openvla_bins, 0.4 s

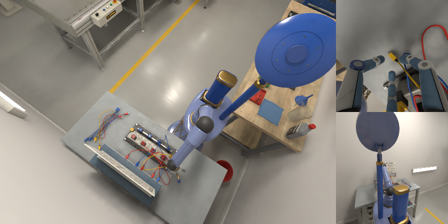R 71 430 1181, 16 43 89, -94 -20 27, 40, tips 0 -28 147, 24 14 147, -24 14 147. Base. Camera 1315, 7 -38 -92

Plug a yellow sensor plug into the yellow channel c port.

130 129 131 128 128 128 60 128 133 128 125 126 128 131 126 128 128 128 128
